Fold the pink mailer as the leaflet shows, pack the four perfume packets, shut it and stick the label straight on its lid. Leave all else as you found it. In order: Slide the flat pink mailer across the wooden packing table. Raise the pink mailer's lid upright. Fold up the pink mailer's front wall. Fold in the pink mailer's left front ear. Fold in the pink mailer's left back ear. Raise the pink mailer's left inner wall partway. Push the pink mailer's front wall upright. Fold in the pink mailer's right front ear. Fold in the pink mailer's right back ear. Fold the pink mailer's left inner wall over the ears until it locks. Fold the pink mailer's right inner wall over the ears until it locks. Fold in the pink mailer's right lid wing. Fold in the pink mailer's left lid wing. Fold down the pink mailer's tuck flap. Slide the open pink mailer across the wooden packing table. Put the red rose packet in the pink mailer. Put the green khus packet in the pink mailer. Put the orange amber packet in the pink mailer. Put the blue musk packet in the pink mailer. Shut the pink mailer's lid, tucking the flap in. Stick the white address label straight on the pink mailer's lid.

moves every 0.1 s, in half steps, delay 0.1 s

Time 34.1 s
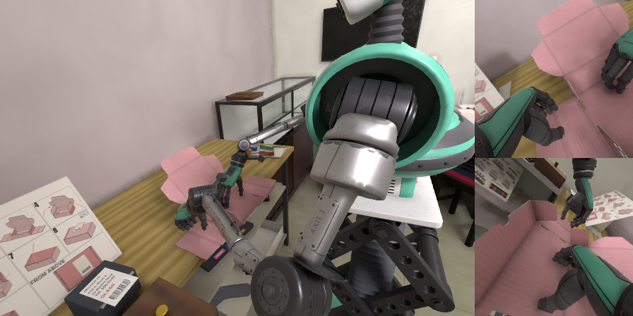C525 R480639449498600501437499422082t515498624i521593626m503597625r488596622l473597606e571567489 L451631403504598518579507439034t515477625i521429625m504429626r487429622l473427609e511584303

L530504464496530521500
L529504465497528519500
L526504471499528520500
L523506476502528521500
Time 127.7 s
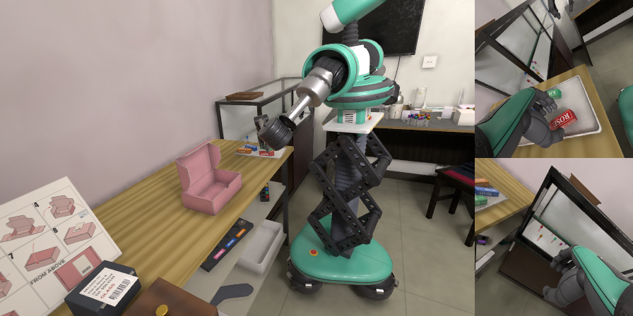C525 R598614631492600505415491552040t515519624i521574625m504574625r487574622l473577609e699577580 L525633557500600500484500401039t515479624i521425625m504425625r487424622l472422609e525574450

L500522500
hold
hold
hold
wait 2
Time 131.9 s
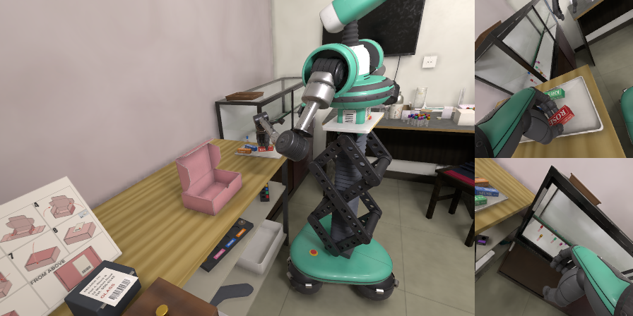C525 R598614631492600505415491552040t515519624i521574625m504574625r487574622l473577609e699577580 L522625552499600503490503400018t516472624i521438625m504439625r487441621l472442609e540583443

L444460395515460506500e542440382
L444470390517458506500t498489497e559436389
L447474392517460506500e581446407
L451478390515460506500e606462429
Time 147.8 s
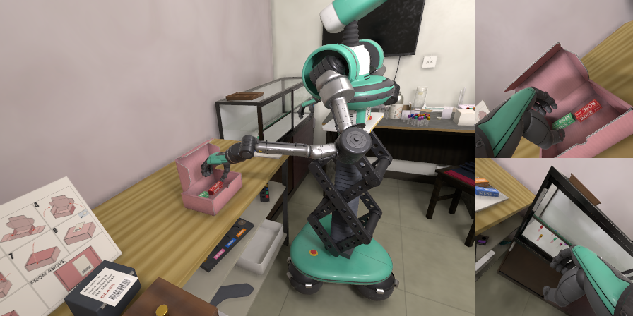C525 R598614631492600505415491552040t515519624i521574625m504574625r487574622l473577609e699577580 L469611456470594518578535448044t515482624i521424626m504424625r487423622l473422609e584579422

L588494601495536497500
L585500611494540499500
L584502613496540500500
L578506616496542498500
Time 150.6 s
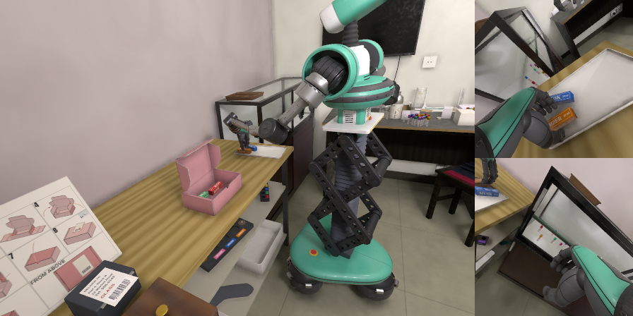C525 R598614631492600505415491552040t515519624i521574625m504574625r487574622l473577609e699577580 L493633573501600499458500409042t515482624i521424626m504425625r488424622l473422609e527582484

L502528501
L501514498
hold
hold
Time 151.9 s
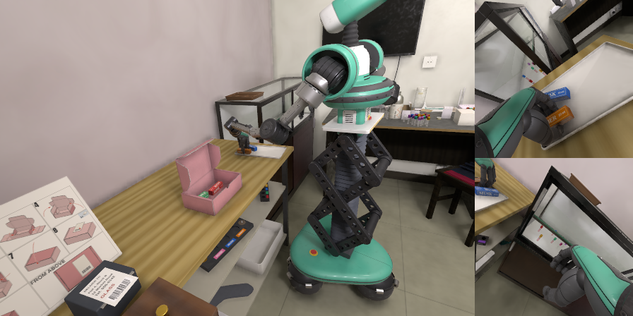C525 R598614631492600505415491552040t515519624i521574625m504574625r487574622l473577609e699577580 L493637573500600499458500409022t515473624i521437626m504436626r488435622l473432609e528583484

Lt500501500i500501500m500506500r500506500l500505500
Lt500497499i500503499m500501499r500508500l500507500
Lt500491498i500505498r500506500l500507500
Lt500486497i500507498m501500499r500501499
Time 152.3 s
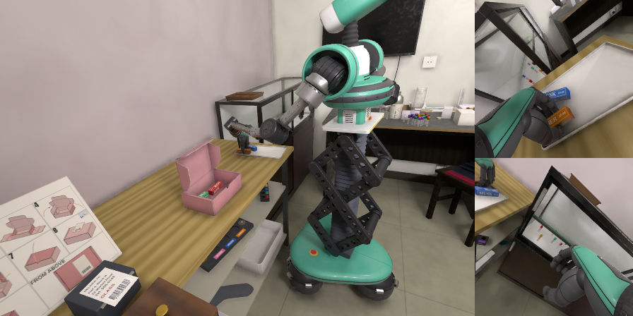C525 R598614631492600505415491552040t515519624i521574625m504574625r487574622l473577609e699577580 L493637573500600499458500409020t516474625i521439626m504439625r487442623l472440609e528583484

Lt500485496m501502499r500502499
Li499507498
Lt500488497r501502499
Lr501503499
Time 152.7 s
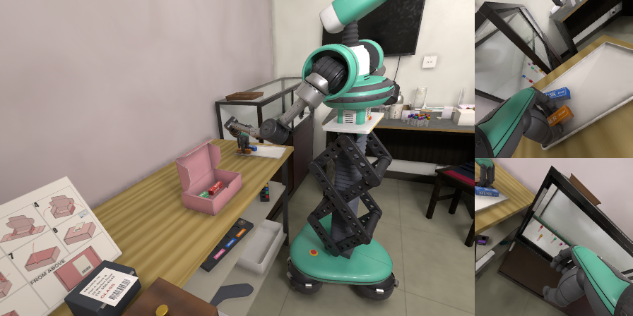C525 R598614631492600505415491552040t515519624i521574625m504574625r487574622l473577609e699577580 L493637573500600499458500409019t516472624i521439626m505439625r487441622l473442609e528583484

hold
L500484500
L500456500
L500438478498492499500
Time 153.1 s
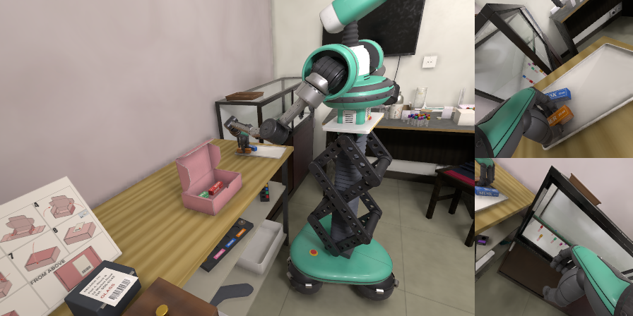C525 R598614631492600505415491552040t515519624i521574625m504574625r487574622l473577609e699577580 L493633573500600499458500409019t516472624i521439626m505439625r488441622l473442609e527582483

L503442441496480498500
L504456405495468497500
L506470384492460498500
L504478374490458497500
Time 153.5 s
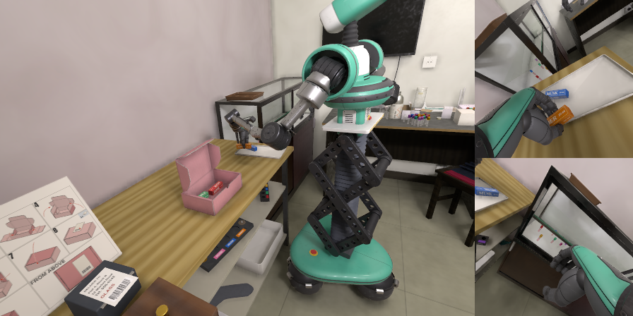C525 R598614631492600505415491552040t515519624i521574625m504574625r487574622l473577609e699577581 L494623555502600496478497402019t516472624i521439626m505439625r488441622l473442609e529583463

L503480371490458497500
L500480372493458496500t499488497
L498482373493460496500
L496480372492460498500e549452395
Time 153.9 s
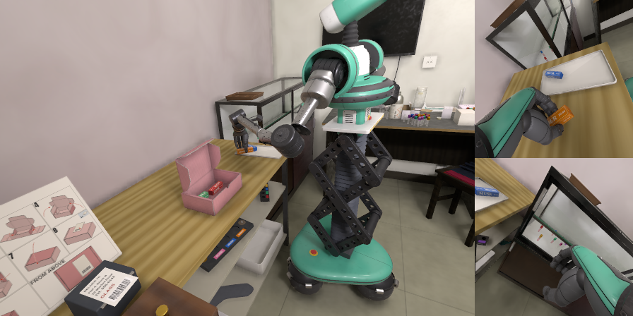C525 R598614631492600505415491552040t515519624i521574625m504574625r487574622l473577609e699577580 L495619527506600493509492401019t515472624i521439626m505439625r488441622l473442609e536576436

L493478373492460498500e560458409
L491480372490460497500e572470425
L491480372490460497500
L485480371492460498500
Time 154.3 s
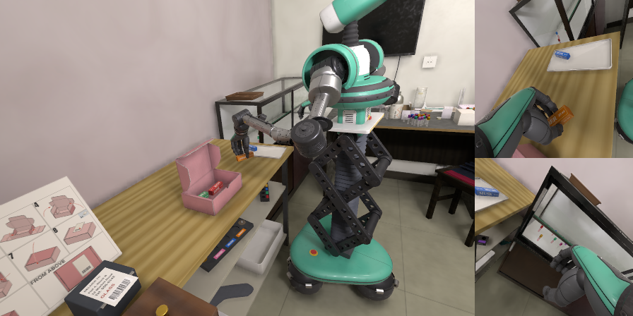C525 R598614631492600505415491552040t515519624i521574625m504574625r487574622l473577609e699577580 L494614501510599490537487408019t515472624i521439626m505439625r488441622l473442609e552570420

L478482372492460498500
L464484374490458497500
L445488380488456496500
L427494388488456496500
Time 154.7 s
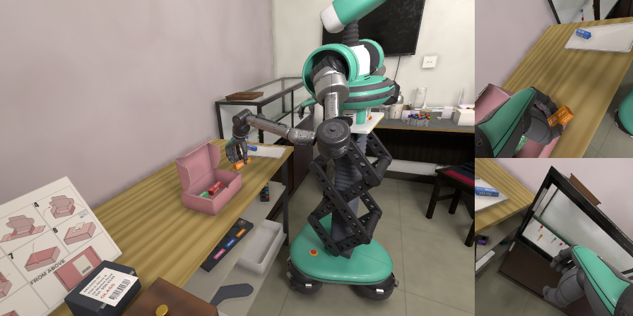C525 R598614631492600505415491552040t515519624i521574625m504574625r487574622l473577609e699577580 L488611474515598489562482424019t515472624i521439626m505439625r488441622l473442609e564570416

L412496399490458497500
L404502411490460497500
L402512423492462498500
L415530450494472499500e446480508
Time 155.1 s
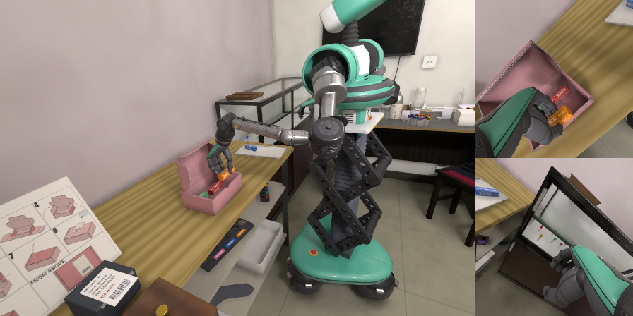C525 R598614631492600505415491552040t515519624i521574625m504574625r487574622l473577609e699577580 L469611455521597488581476446019t515472624i521439626m505439625r488441622l473442609e555567417

L434554484496486500500
L458552503
L481528506
L495508502
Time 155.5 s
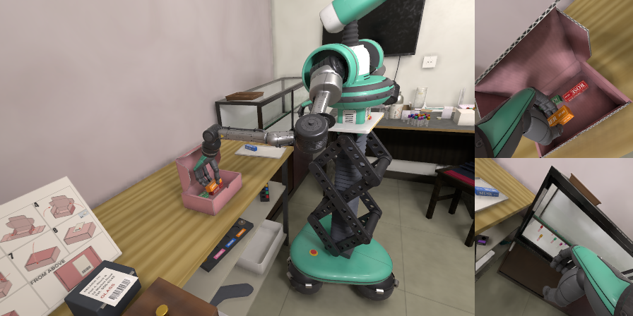C525 R598614631492600505415491552040t515519624i521574625m504574625r487574622l473577609e699577580 L459620454523597488584474452019t515472624i521439626m505439625r488441622l473442609e547565419

hold
hold
L493528487499498502500
L487556478
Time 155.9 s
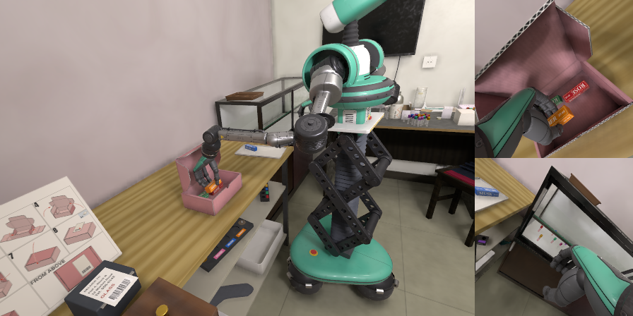C525 R598614631492600505415491552040t515519624i521574625m504574625r487574622l473577609e699577580 L459622453522597487584475452019t515472624i521439626m505439625r488441622l473442609e547566419

L491564482500498500500
L497554492
L499544497
L500534500
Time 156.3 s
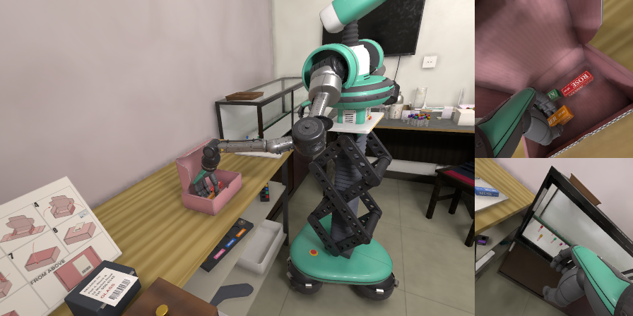C525 R598614631492600505415491552040t515519624i521574625m504574625r487574622l473577609e699577580 L458634450522597488584475453019t515472624i521439626m505439625r488441622l473442609e547569422

L500520500
hold
hold
L500496500t500492498i500506498m499501500
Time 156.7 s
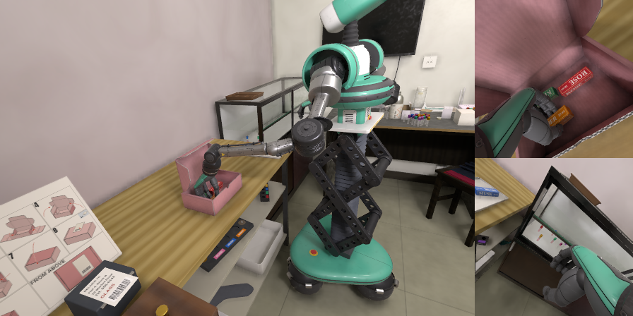C525 R598614631492600505415491552040t515519624i521574625m504574625r487574622l473577609e699577580 L458637450522597487585475453019t515472624i521439626m505439625r488441622l473442609e547569422

L500494500t500497499i500502499m500501500r500501500
L500492500t500501500i500499500m500499500r500499500l500499500
L500486500t500501500r500498500l500498500
L502460505t500501500i500498500m500498500r500498500l500497500
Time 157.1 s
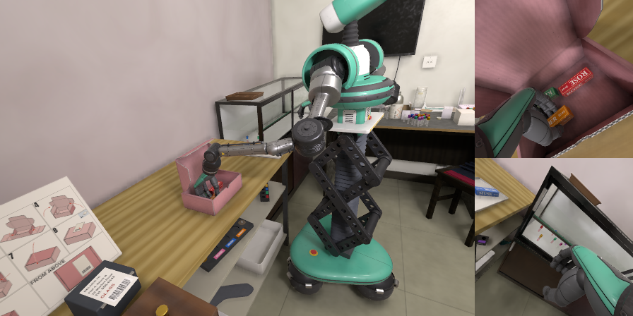C525 R598614631492600505415491552040t515519624i521574625m504574625r487574622l473577609e699577580 L458635450522597488585475453022t515474624i521437626m504438625r488440622l473441609e547569422

L506432510t500502500i500498500m500497500r500497500l500497500
L514412512t500505500i500493500m500494500r500493500l500493500
L529408513500502500500t500509500i500487499m500489500r500485499l500488500
L557420516502510501500t500507500m500489500l500489500
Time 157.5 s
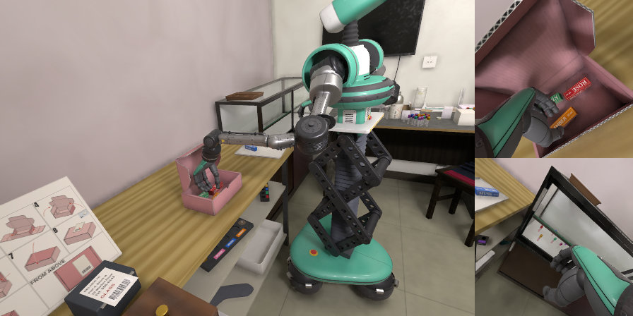C525 R598614631492600505415491552040t515519624i521574625m504574625r487574622l473577609e699577580 L461618453521597488584476452034t515479624i521430626m504431625r487431622l473433610e550566418

L584438520504522502500t500503500l500489500
L604464538505536503500l500493500
L614486558509546505500e579514486
L617496571509552505500
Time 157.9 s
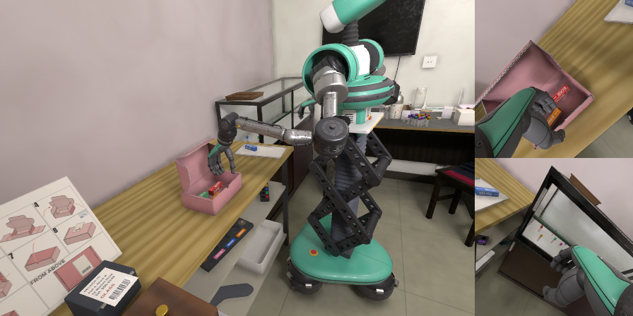C525 R598614631492600505415491552040t515519624i521574625m504574625r487574622l473577609e699577580 L481609461514598487572481433044t515483624i521423625m504424625r487424622l473422610e565569415

L613500578509554505500i500501500
L599504591509556505500
L581508605509556505500
L553514619509554505500
